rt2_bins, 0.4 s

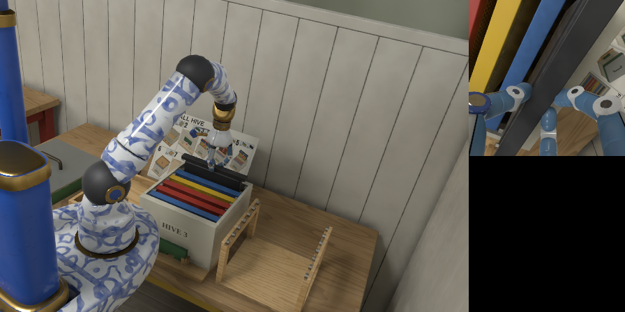R 558 5 966, -1 1 -100, 99 13 -1, 21, tips 0 -25 147, 12 9 144, -11 9 144. Base. Camera -512 -637 1714, 77 41 -49, 53 -83 14

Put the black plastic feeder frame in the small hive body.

0 128 128 113 128 128 128 246 128 128 128 128 128 128 128 128 128 128 128 128
